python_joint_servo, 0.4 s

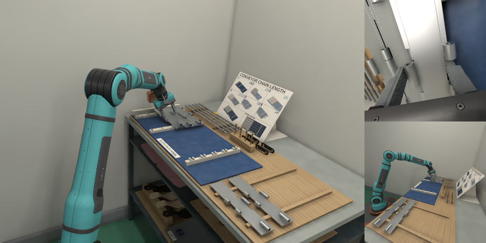R joints -68 19 88 -22 56 -35, 437 763 58, 39 16 -90, -83 -35 -43, 59. Camera 266 -774 705, 14 90 -40, 99 -13 7
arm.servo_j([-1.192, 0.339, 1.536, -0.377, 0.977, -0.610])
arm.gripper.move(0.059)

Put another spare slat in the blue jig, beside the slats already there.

arm.servo_j([-1.177, 0.367, 1.493, -0.273, 1.050, -0.684])
arm.gripper.move(0.049)
